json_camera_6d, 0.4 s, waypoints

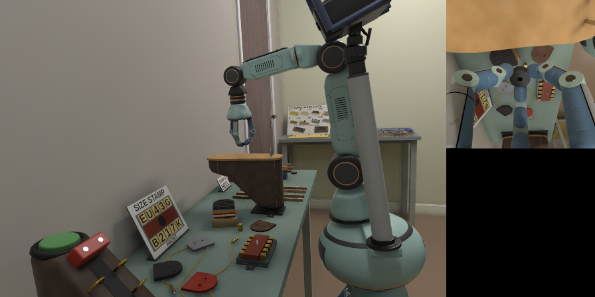R 71 -24 1196, 10 98 18, 60 9 -80, 21, tips 0 -19 146, 15 9 146, -17 9 146. Base. Camera 485, -8 -98 -17
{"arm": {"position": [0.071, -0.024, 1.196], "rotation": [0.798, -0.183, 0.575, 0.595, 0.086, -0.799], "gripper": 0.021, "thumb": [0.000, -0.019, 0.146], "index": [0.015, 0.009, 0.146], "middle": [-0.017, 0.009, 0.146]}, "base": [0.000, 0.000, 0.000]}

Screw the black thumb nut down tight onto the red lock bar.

{"arm": {"position": [0.065, 0.035, 1.095], "rotation": [0.439, -0.193, 0.878, 0.894, -0.003, -0.448], "gripper": 0.006, "thumb": [0.000, -0.008, 0.141], "index": [0.003, 0.000, 0.140], "middle": [-0.004, 0.002, 0.139]}, "base": [0.000, 0.000, 0.000]}
